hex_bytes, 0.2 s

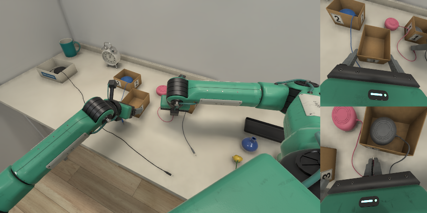R 61 555 507, 2 92 40, 99 3 -10, 5. L -129 527 508, 31 64 70, 91 0 -41, 88. Camera 1352, 0 72 70, 100 0 0

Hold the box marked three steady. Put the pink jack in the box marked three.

82C7F27BA80C7EF806FFF8008008008008008003F4
